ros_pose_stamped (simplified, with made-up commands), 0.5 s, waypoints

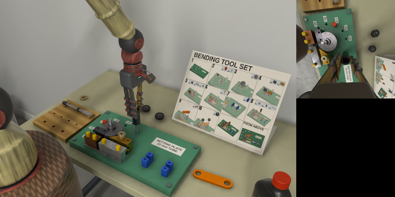R 496 33 141, 0 0 -100, 98 19 0, 29. Base. Camera -3 -655 754, 53 65 -55, 76 -65 -3
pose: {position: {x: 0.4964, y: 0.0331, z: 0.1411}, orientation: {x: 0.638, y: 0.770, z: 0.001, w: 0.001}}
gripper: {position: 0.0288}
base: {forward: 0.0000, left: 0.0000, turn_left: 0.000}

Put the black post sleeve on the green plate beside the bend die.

pose: {position: {x: 0.4963, y: 0.0325, z: 0.1062}, orientation: {x: 0.638, y: 0.770, z: 0.000, w: 0.000}}
gripper: {position: 0.0000}
